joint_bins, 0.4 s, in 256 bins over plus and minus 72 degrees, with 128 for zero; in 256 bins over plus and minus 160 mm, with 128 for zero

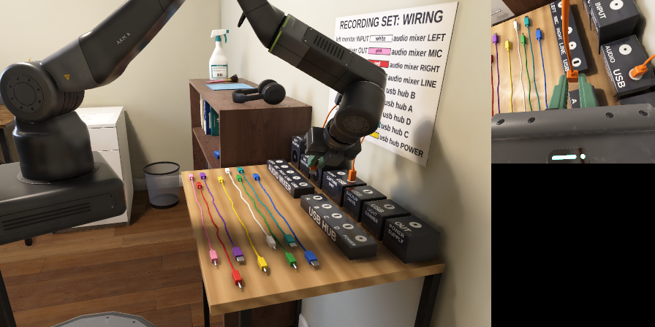R joints 38 64 54 43 82 -110, 588 -280 879, 23 67 -70, 87 -46 -15, 15. Torso joints 478. Base. Camera 19 -835 1153, 52 79 -34, 84 -55 0

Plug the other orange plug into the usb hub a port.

130 137 121 126 128 107 0 128 128 128 128
